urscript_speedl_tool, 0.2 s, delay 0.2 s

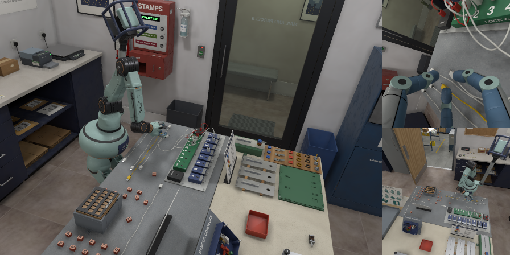R -103 1029 1592, 52 50 69, -30 86 -40, 26, tips 0 -21 146, 18 10 146, -18 11 147. Base. Camera 2023, 4 53 85, 100 -8 0

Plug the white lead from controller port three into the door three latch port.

speedl(in_tool([0.000, 0.000, 0.000, 0.00, 0.00, 0.00]), a=5)
rq_move(208)
set_thumb([0.000, 0.000, 0.000])
set_index([0.000, 0.000, 0.000])
set_middle([0.000, 0.000, 0.000])
set_base([-0.052, 0.076, 0.00])
